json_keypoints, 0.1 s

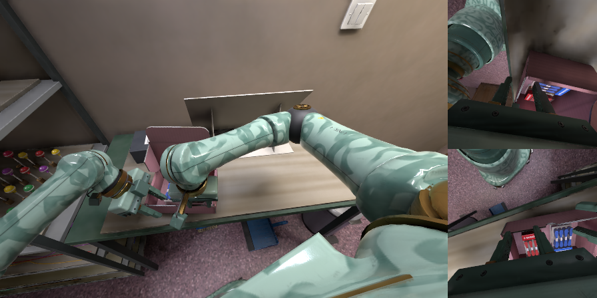R 364 -67 88, 7 -4 -100, 44 90 0, 44. L 419 41 72, -24 -44 -86, 88 -47 0, 44. Base. Head -27 47. Camera 148 -36 541, 61 -31 -73, -45 -89 0
{"right": {"points": [355.2, -62.2, 207.8, 349.7, -95.4, 88.2, 377.7, -37.6, 88.1]}, "left": {"points": [447.2, 94.5, 175.5, 447.0, 26.5, 71.6, 390.7, 56.3, 71.7]}, "base": [0.0, 0.0, 0.000], "head": [-0.468, 0.825]}

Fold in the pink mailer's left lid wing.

{"right": {"points": [356.1, -62.3, 197.4, 350.2, -95.8, 77.9, 378.1, -37.7, 77.6]}, "left": {"points": [448.4, 94.8, 174.8, 448.1, 26.7, 70.9, 391.8, 56.5, 71.1]}, "base": [0.2, -0.1, 0.000], "head": [-0.466, 0.824]}
